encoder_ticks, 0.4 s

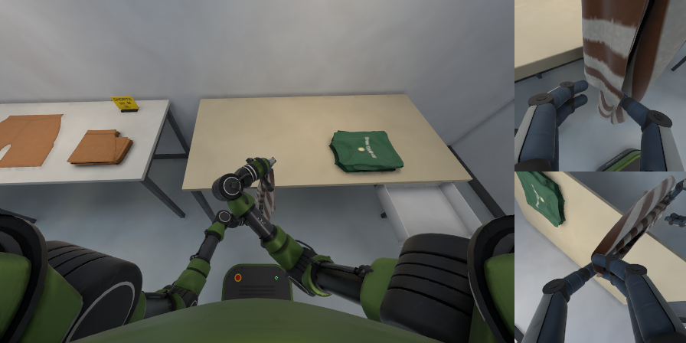R joints -50 9 115 -84 -101 -108, 489 -39 1132, 56 -34 -76, -39 70 -60, 0, tips 0 -8 143, 12 -2 144, -12 3 146. L joints -14 -11 80 69 -54 16, 471 11 798, 73 -37 -58, -49 -87 -6, 35, tips 0 27 146, 12 -25 147, -12 -26 146. Torso joints 722. Base. Head 0 57. Camera 102 1 1714, 54 0 -84, 0 -100 0
1477,2147,3361,1092,893,823,0,0,-8,143,12,-2,144,-12,3,146,1887,1920,2963,2830,1429,2225,35,0,27,146,12,-25,147,-12,-26,146,722,0,0,2048,2049,2701

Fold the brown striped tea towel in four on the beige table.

1477,2146,3362,1092,894,823,0,0,18,127,12,-20,133,-12,-20,133,1894,1918,2964,2830,1424,2221,35,0,27,145,12,-25,147,-12,-26,146,722,0,0,2048,2047,2702
